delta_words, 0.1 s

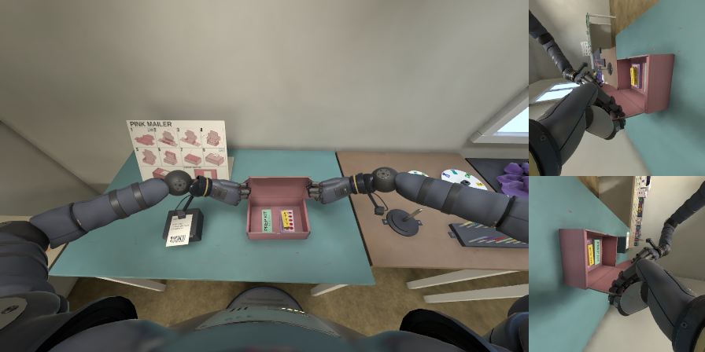R 183 546 355, -40 68 61, -84 0 -55, 1, tips 16 32 122, 21 45 122, 4 52 124, -12 58 121, -27 57 109. L -85 546 350, 37 68 63, -86 -1 51, 1, tips 16 -31 122, 21 -44 123, 4 -51 124, -12 -62 120, -27 -56 108. Base. Head 2 52. Camera 1509, 0 79 62, 100 0 0

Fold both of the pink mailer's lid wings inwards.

R left 7 near 3 tipaway 1 cw 8 tipleft 1 close 1t502521493i498487495m501486495r500498500l500500501 L right 8 down 1 near 3 tipaway 1 ccw 9 close 1t502476492i498512495m501512495r500500500l500500500 B500500500 E499500
